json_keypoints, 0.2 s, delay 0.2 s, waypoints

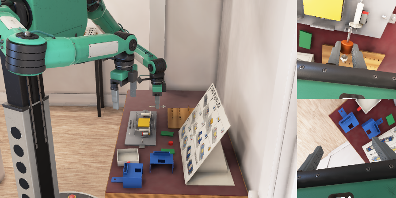R 489 -107 352, 0 0 -100, 0 100 0, 110. L 374 396 97, 2 0 -100, -44 90 -1, 24. Base. Camera 1129 -1153 902, -42 81 -41, 89 46 0
{"right": {"points": [489.5, -107.2, 472.0, 489.1, -172.3, 352.1, 489.2, -42.3, 352.0]}, "left": {"points": [371.2, 396.2, 216.6, 364.1, 416.1, 96.4, 383.7, 376.3, 96.9]}, "base": [0.0, 0.0, 0.000]}

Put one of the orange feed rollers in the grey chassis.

{"right": {"points": [489.5, -107.9, 471.7, 489.3, -173.0, 351.8, 489.4, -43.0, 351.7]}, "left": {"points": [321.6, 366.5, 206.7, 317.2, 375.8, 86.7, 326.2, 357.4, 86.6]}, "base": [0.0, -0.4, 0.000]}
